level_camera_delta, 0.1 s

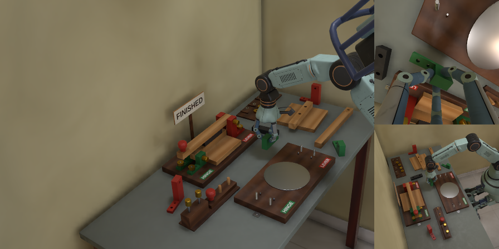R 229 1053 1566, 0 100 0, -61 0 -79, 19, tips 0 -15 146, 16 9 146, -17 9 146. Base. Camera 1150, -5 52 85, 100 9 0

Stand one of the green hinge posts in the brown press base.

R493495470500538500485t500510495i485493491m516492492 B500500500
